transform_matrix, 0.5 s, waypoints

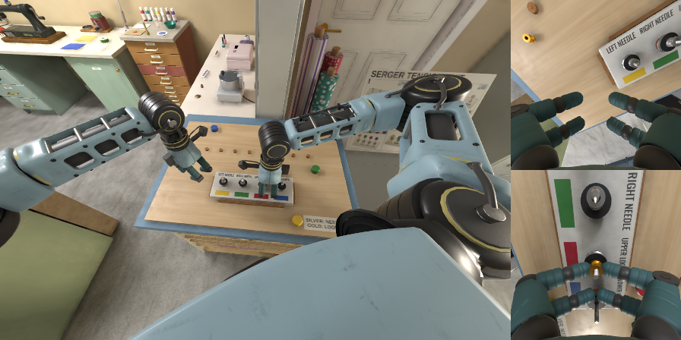R 346 -194 52, 0 0 -100, 85 -53 0, 9, tips 19 -12 109, 19 13 109, -19 8 107, -19 -9 107. L 460 8 118, 0 0 -100, -88 -47 0, 28, tips 19 22 109, 19 -22 109, -19 -22 109, -19 22 109. Base. Head -27 56. Camera 117 -33 562, 50 -25 -83, -45 -89 0
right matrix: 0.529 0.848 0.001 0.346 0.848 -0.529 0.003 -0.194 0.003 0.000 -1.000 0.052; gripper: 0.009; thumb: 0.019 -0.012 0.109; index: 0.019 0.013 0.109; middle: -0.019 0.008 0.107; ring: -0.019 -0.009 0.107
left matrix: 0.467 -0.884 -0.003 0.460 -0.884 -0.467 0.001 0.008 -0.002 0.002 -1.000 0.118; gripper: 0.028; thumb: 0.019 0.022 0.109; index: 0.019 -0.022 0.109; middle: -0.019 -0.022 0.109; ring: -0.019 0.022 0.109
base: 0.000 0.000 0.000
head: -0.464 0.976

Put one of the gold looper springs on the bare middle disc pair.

right matrix: 0.529 0.848 0.001 0.346 0.848 -0.529 0.003 -0.194 0.003 -0.001 -1.000 0.058; gripper: 0.027; thumb: 0.019 -0.023 0.109; index: 0.019 0.024 0.109; middle: -0.019 0.020 0.108; ring: -0.019 -0.020 0.108
left matrix: 0.467 -0.884 -0.003 0.461 -0.884 -0.467 0.001 0.008 -0.003 0.002 -1.000 0.118
